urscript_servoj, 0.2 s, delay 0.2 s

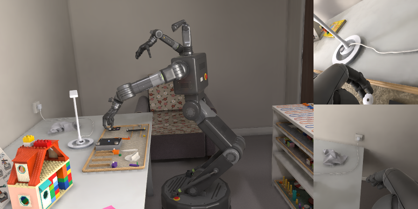R joints 106 61 -63 102 -82 83 -133, 462 -227 477, -5 41 -91, 99 12 0, 96, tips 15 -12 123, 21 106 124, 4 106 125, -13 107 122, -28 104 102. L joints 73 38 -95 88 43 -93 124, 521 275 41, 0 0 -100, -41 -91 0, 17, tips 15 -30 124, 24 -61 125, 6 -62 125, -9 -40 58, -21 -40 53. Torso joints 284. Base. Camera -648 1992 696, 41 -88 -24, -91 -40 -7
servoj([1.8454, 1.0672, -1.1080, 1.7857, -1.4241, 1.4405, -2.3164]) # right
rq_move(0) # right
set_thumb([0.015, -0.012, 0.123]) # right
set_index([0.021, 0.106, 0.124]) # right
set_middle([0.004, 0.106, 0.125]) # right
set_ring([-0.013, 0.107, 0.122]) # right
set_little([-0.028, 0.104, 0.102]) # right
servoj([1.2745, 0.6579, -1.6551, 1.5434, 0.7495, -1.6196, 2.1621]) # left
rq_move(209) # left
set_thumb([0.015, -0.030, 0.124]) # left
set_index([0.024, -0.061, 0.125]) # left
set_middle([0.006, -0.062, 0.125]) # left
set_ring([-0.009, -0.040, 0.058]) # left
set_little([-0.021, -0.040, 0.053]) # left
set_torso([0.284])
set_base([0.000, 0.000, 0.0000])

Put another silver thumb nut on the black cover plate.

servoj([1.2781, 0.6605, -1.6518, 1.5506, 0.7526, -1.6270, 2.1604]) # left
rq_move(248) # left
set_thumb([0.017, -0.040, 0.122]) # left
set_index([0.023, -0.056, 0.124]) # left
set_middle([0.006, -0.057, 0.123]) # left
set_ring([-0.010, -0.041, 0.057]) # left
set_little([-0.021, -0.041, 0.052]) # left
